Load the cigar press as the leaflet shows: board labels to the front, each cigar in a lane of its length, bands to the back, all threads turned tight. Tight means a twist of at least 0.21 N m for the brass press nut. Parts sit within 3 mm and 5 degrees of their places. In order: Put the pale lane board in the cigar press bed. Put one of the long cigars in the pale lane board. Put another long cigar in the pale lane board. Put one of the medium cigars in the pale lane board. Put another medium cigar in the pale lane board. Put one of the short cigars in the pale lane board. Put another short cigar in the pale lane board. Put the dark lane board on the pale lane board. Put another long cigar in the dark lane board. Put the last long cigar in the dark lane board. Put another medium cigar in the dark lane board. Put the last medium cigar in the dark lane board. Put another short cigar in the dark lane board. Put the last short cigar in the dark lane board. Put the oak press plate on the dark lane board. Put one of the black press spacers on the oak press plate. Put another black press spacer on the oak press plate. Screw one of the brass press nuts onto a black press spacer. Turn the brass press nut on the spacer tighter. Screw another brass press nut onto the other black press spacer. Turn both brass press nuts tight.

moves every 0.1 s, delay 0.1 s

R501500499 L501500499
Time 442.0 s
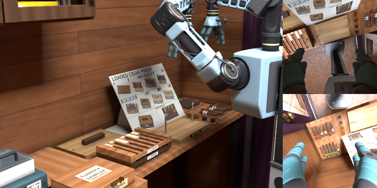C514 R585562737500600500420500441112t519434631i519566631m481566631r481434631e650526699 L543564660500600500580500560111t519566631i519434631m481434631r481566631e522523588

R501498499 L501497499
R501492499e498494500 L501492499e500493501
R501484499e498486500 L501484499e500485501
R501476499e498478500 L501476499e500477501
R501469498e497474500 L501470498e501473502
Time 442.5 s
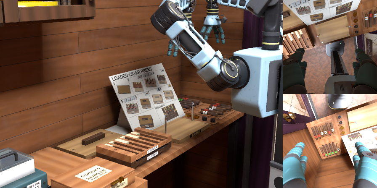C514 R585559737500600500420500441112t519434631i519566631m481566631r481434631e649522699 L543561661500600500580500560111t519566631i519434631m481434631r481566631e522519588

R501466498e496473499 L501466498e501472502
R501468499e496473500 L501468499e501472502
R501471499e497474500 L501471499e500473502
R501473499e498474501 L501473500e500473502
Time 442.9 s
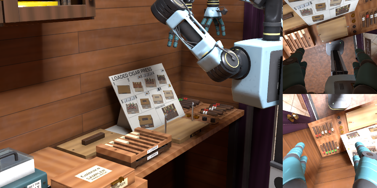C514 R585549737500600500420500441112t519434631i519566631m481566631r481434631e649513699 L543550660500600500580500560111t519566631i519434631m481434631r481566631e522510588

R501472499e498474500 L501472499e500473501
R501473499e498474500 L501473499e500473501
R501473499e498474500 L501473499e500473501
R501473498e498474501 L501473499e500473501
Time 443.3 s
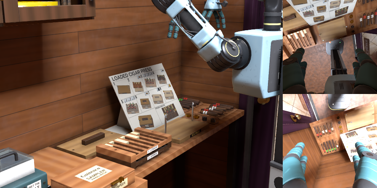C514 R585540737500600500420500441112t519434631i519566631m481566631r481434631e649504698 L543541660500600500580500560111t519566631i519434631m481434631r481566631e523501588

R501472498e498474501 L500472499e500473502
R501475499e499474501 L500475499e499474501
R501481499e501476502 L501481499e498476501
R501489499 L501489499
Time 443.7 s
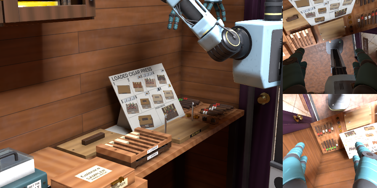C514 R585531737500600500420500441112t519434631i519566631m481566631r481434631e649495699 L543532661500600500580500560111t519566631i519434631m481434631r481566631e522492588

hold
hold
hold
hold
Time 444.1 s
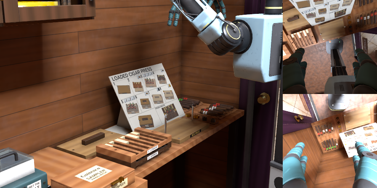C514 R585530737500600500420500441112t519434631i519566631m481566631r481434631e650493699 L543531661500600500580500560111t519566631i519434631m481434631r481566631e522490588

L501499498
hold
B503501504
B511504517
B522508536
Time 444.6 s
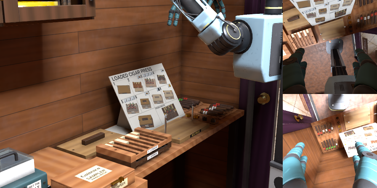C514 R583529737500600500421500439112t519434631i519566631m481566631r481434631e646493700 L542530659500600500579500561111t519566631i519434631m481434631r481566631e521490587

B532512552
B539515562
B542517566
B540516564
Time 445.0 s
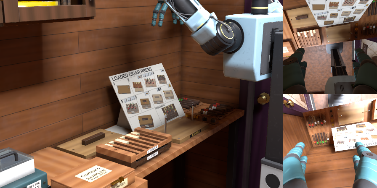C514 R545530736500600500432500427112t519434631i519566631m481566631r481434631e615493710 L518531654500600500568500573111t519566631i519434631m481434631r481566631e511490578

B534513555
B524509539
B512505520
hold
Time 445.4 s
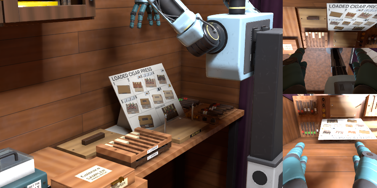C514 R519530730501600500441501419112t519434631i519566631m481566631r481434631e594493714 L502531645501600500559499581111t519566631i519434631m481434631r481566631e505490569

hold
hold
hold
hold
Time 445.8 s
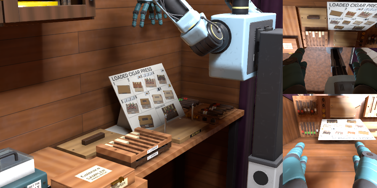C514 R522529731500600500441500419112t519434631i519566631m481566631r481434631e593493714 L504530645500600500559500581111t519566631i519434631m481434631r481566631e505490570

hold
hold
hold
hold
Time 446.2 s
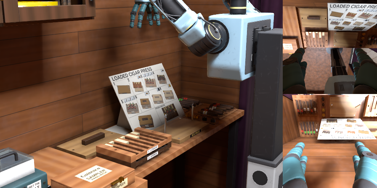C514 R520529731500600500441500419112t519434631i519566631m481566631r481434631e593493714 L503531645500600500559500581111t519566631i519434631m481434631r481566631e505490570

hold
hold
hold
R511513500
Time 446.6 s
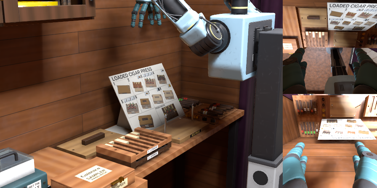C514 R520529731500600500441500419112t519434631i519566631m481566631r481434631e593493714 L503531646500600500559500581111t519566631i519434631m481434631r481566631e505490570

R524527500
R538542500e545508529
R546550500e550519535
R549555501e551527535
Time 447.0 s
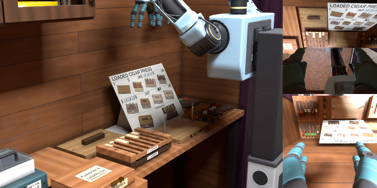C514 R530541731500600500441500419112t519434631i519566631m481566631r481434631e606495722 L503531645500600500559500581111t519566631i519434631m481434631r481566631e505490570

R548556501e548533532
R544553500e544535527
R539546499e537535522
R527531499
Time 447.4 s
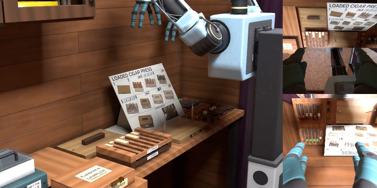C514 R545559732500600500441500419112t519434631i519566631m481566631r481434631e622506732 L503531646500600500559500581111t519566631i519434631m481434631r481566631e505490570

hold
R505505498
hold
R500500498
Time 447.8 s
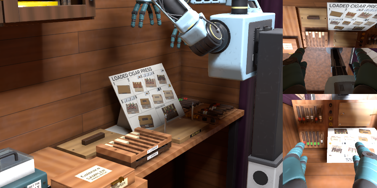C514 R548563732500600500441500419112t519434631i519566631m481566631r481434631e625509734 L503531646500600500559500581111t519566631i519434631m481434631r481566631e505490570

hold
hold
hold
R502498498
hold
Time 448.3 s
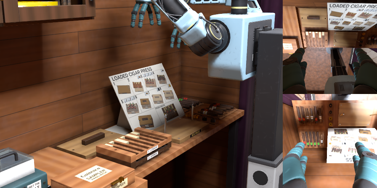C514 R548563732500600500441500419112t519434631i519566631m481566631r481434631e625509734 L503531646500600500559500581111t519566631i519434631m481434631r481566631e505490570

hold
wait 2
R500502495498499501500
R496506486493495504500
R489512472484489508500
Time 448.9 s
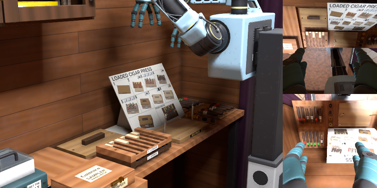C514 R548563732500600499442499419112t519434631i519566631m481566631r481434631e625510734 L503531646500600500559500581111t519566631i519434631m481434631r481566631e505490570

R482516456475482514500
R476516441466478521500e502524509
R471509430459477530500e506530510
R466496427454481540500e510536510
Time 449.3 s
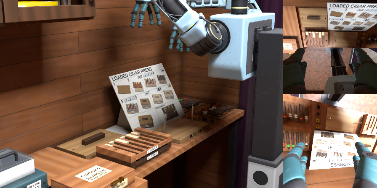C514 R542568716488594469461467414112t519434631i519566631m481566631r481434631e625517737 L503531646500600500559500581111t519566631i519434631m481434631r481566631e505490570

R462480434452489549500e515541509
R458467454454502555500e521545507
R456462486460519555500e526545503
R458469524468536550500e533545500
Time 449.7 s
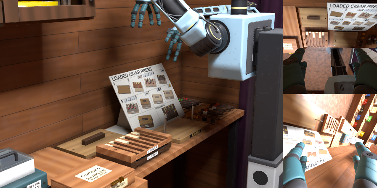C514 R528561694455550426503418443112t519434631i519566631m481566631r481434631e631530739 L503531645500600500559500581111t519566631i519434631m481434631r481566631e505490570

R467492560478551537500e537541493
R483525586490561518500e541535489
R507565598500564495500e543526486
R536597593509558473500e542516482
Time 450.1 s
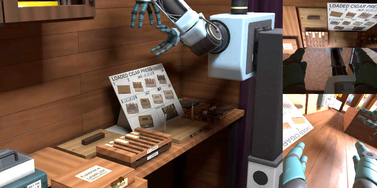C514 R516559713410507458512409459112t519434631i519566631m481566631r481434631e643542737 L503531646500600500559500581111t519566631i519434631m481434631r481566631e505490570

R562612578517545456500e540505481
R584610559523529445500
R598598537523513438500
R606582517518499436500
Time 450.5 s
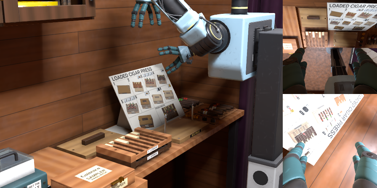C514 R535594741415551510451428450112t519434631i519566631m481566631r481434631e656542731 L504531646500600500559500581111t519566631i519434631m481434631r481566631e505490570

R608565499511488438500e518485488 Le500500500
R604547486503481443500
R596531477498478449500
R583518475494478457500
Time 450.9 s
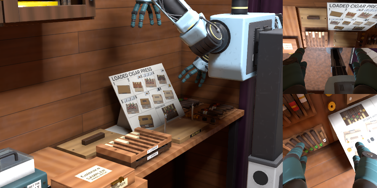C514 R570616743461591514427479436112t519434631i519566631m481566631r481434631e662537727 L503531646500600500559500581111t519566631i519434631m481434631r481566631e505490570

R566508476492481466500
R548502481492485475500e502492498
R530500486493490484500e498494501
Re497497502
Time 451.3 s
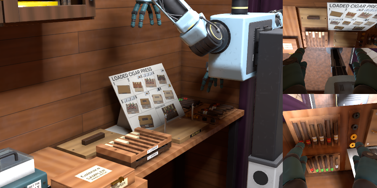C514 R592619736495600503438499422112t519434631i519566631m481566631r481434631e664533726 L503531646500600500559500581111t519566631i519434631m481434631r481566631e505490570

hold
hold
hold
hold
